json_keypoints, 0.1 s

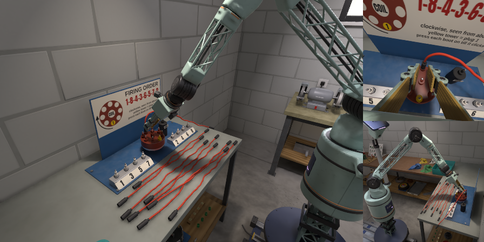R 903 401 155, 65 -2 -76, 0 -100 2, 27. Base. Camera 249 1042 661, 51 -73 -47, -81 -58 2
{"arm": {"points": [825.3, 403.4, 245.9, 903.5, 424.6, 154.4, 903.5, 378.0, 155.5]}, "base": [0.0, 0.0, 0.000]}

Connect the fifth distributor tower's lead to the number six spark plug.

{"arm": {"points": [791.8, 399.7, 279.3, 867.2, 424.8, 186.4, 869.7, 378.3, 187.5]}, "base": [-0.1, 0.0, 0.000]}
